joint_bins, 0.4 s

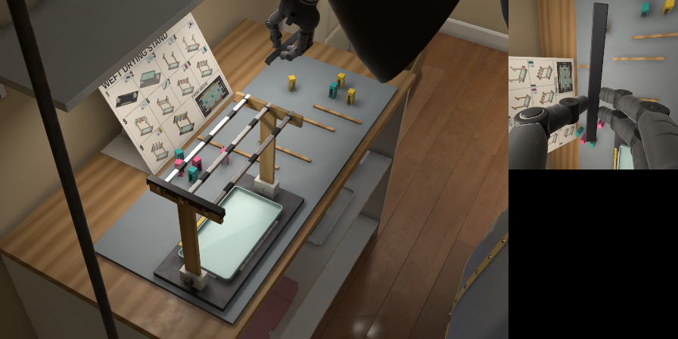R joints 140 54 -127 109 -78 8 -31, 775 -451 306, 34 -10 -93, -92 16 -36, 11, tips 0 -17 176, 15 16 178, -15 16 178. Torso joints 627. Base. Camera 248 908 1318, 29 -64 -71, -91 -41 0

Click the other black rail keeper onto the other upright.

147 98 119 143 128 144 74 0 128 128 128 128 128 128 128 128 128 128 128 128 128
